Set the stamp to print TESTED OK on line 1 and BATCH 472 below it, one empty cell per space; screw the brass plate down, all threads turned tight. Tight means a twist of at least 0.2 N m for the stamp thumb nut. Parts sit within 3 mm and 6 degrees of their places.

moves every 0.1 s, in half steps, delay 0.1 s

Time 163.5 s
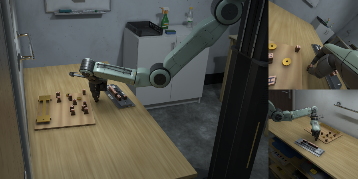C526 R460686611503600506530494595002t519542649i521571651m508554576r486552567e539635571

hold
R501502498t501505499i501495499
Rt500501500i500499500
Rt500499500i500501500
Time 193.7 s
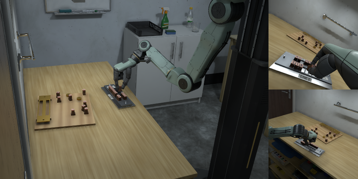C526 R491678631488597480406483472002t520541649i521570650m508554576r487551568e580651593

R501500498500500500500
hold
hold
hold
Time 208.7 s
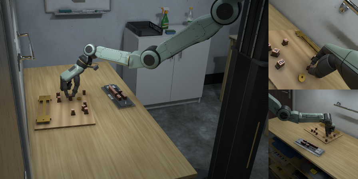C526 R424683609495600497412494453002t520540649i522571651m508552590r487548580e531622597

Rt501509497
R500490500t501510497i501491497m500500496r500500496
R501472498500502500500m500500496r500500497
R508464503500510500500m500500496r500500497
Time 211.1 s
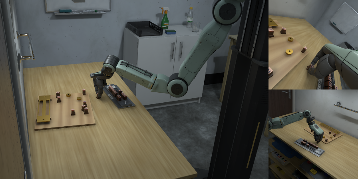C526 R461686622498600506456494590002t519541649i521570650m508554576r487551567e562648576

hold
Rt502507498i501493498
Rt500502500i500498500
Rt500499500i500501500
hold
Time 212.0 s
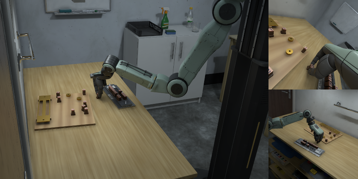C526 R461686622498600506456494589005t519539649i521572651m508554576r487551567e562648576

Rt500496500m500499504r500498507
Rt500499500m500499509r500497508
Ri500501500m500500506r500498508
Rm500501505
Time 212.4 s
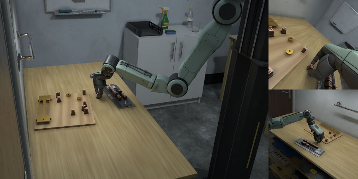C526 R461686622498600506456494589011t519535649i520577651m508553581r487549574e562648576

R500496500m500500503r500500504
R500480500m500500503
R500466500500496500500
R500466500502478501500m500500502
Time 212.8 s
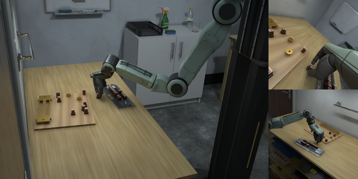C526 R461685622498600506456494589011t519535649i521578651m508553587r487548579e562648576

R501474498502458501500m500500502
R503482499502444501500
R502486501502438504500
R501488503502436504500
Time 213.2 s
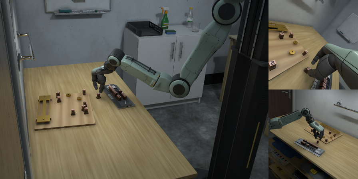C526 R461679621496600506433493574011t519535649i521578651m508553589r487548580e566650577

R501490503501434503500
R501498503501434503500
R501506503499436504500
R502510501498436503500
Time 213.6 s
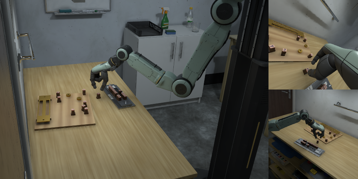C526 R461677622491600504406490532011t519535649i521578651m508553589r487548580e571651581

R502512501498436503500
R501512503498436503500
R501514503498436503500
R499512504499446502500
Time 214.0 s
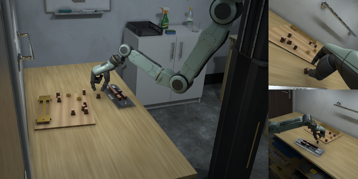C526 R461679622488599499402488484011t519535649i521578651m508553589r487548580e568649589

R501510503497460501500
R500508500497476501500
R500506500500490500500
R501504498
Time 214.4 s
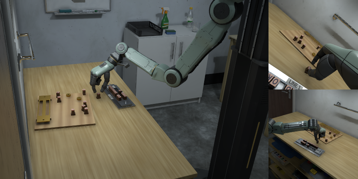C526 R461681622487599494412486455011t519535649i521578651m508553589r487548580e562644595

hold
hold
hold
hold
R500512500
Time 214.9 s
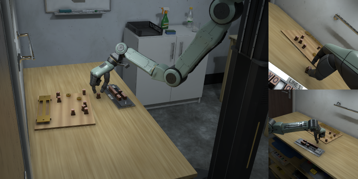C526 R461682622488599494412486454011t519535649i521578651m508553589r487548580e562644596

R500522500498502499500
R500520500
R500512500
hold
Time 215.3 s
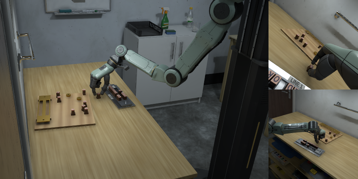C526 R461686622488599494412487455011t519535649i521578651m508553589r487548580e562644595

hold
hold
Rt500504500i500495500
Rt500506500i500493500
Ri501493500
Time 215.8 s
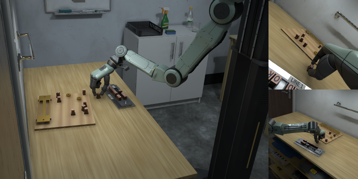C526 R461686622488599494412487455008t519537649i521575651m508553589r487548580e562645595

Rt500505500i501493500
Rt500502499i500496499
Rt501505498i501493497m500499499r500500498
Rt501508497i501491496m500500496r500500496
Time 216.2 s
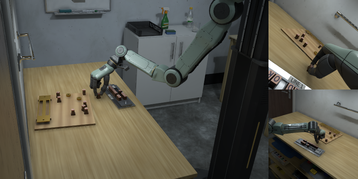C526 R461686622488599494412487455003t519540649i521571651m508553589r487548580e562645595

Ri501493497
R500490500t501509498i501493498m500500496r500500496
R500472500497500501500m500500496r500500497
R510452507494502501500m500500496r500500497
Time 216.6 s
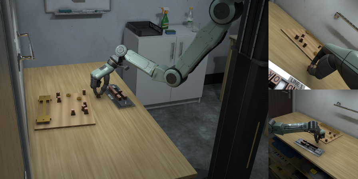C526 R461684622488599493412486455002t519541649i521570650m508553585r487548575e562644595

R529440517493504500500m500500496r500501497
R556446528491506499500
R581466541489508498500m500500496r500501497
R593490547487508498500
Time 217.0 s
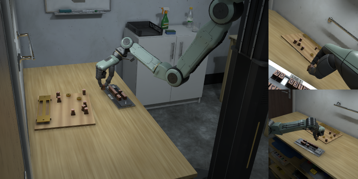C526 R470673626487599488410484459002t519541649i521570650m508553580r487549571e565645597

R595508549487508498500m500500497r500501497
R577526539489508498500m500501497
R545542523492504497500
R519542508r500502499
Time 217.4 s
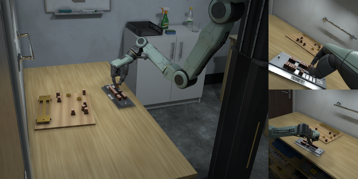C526 R488676635487597481408481466002t519541649i521570650m508554576r487550568e575648598

R506526502498500499500
R502510501
hold
R502500501
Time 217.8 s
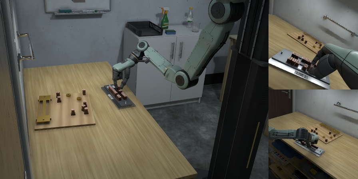C526 R489681636487597479408481466002t519541649i521570650m508554575r487552568e577649598

hold
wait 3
R498500499
hold
hold
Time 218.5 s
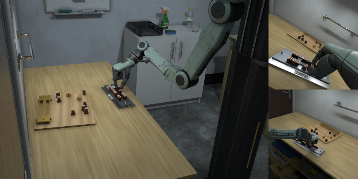C526 R489681636487597480408481466002t519541649i521570650m508554575r487552568e577649598

hold
R502498497500506500500
R504498493499510497500
R503504495
R501506498
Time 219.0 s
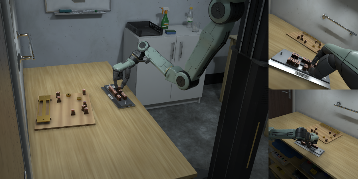C526 R490681635487597480406482470002t519541649i521570650m508554575r487552568e578650597

R502506501
R503504502
R500502500504500493500
R497502498506500487500
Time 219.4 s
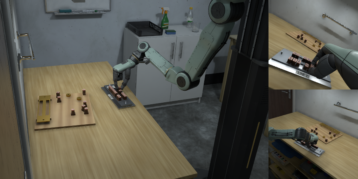C526 R490682635488597480406482470002t519541649i521570650m508554575r487552568e578650596

R493502496507498486500
R494502498506500487500
R493500503503500492500
R497500505501500498500
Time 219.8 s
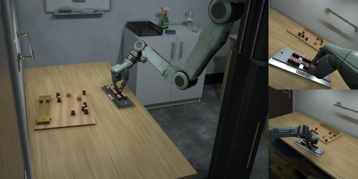C526 R489682635497599484405492469002t519541649i521570650m508554575r487552568e575649597

R500502500508500503500
R502502494514500507500
R503504488516500508500
R504504491516500508500
